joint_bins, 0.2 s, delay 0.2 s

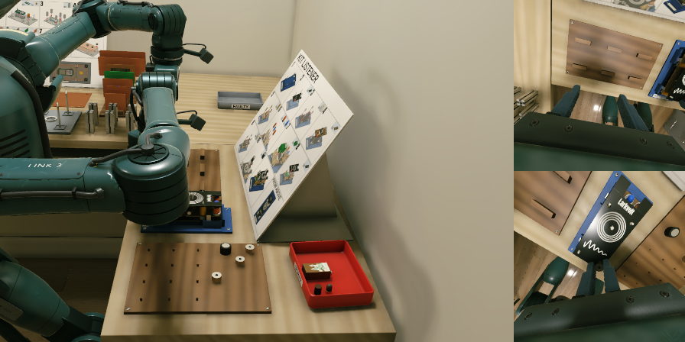R joints 95 9 -87 106 -84 93 -131, 342 40 65, 0 0 -100, 74 -67 0, 15. L joints 119 70 -100 124 108 -99 54, 347 285 132, 0 0 -100, -2 -100 0, 68. Torso joints 282. Base. Camera 409 -849 584, 12 88 -46, 99 -9 7

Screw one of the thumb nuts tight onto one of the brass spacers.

130 128 126 128 129 126 220 23 128 128 128 128 128 128 128 157 128 128 128 128
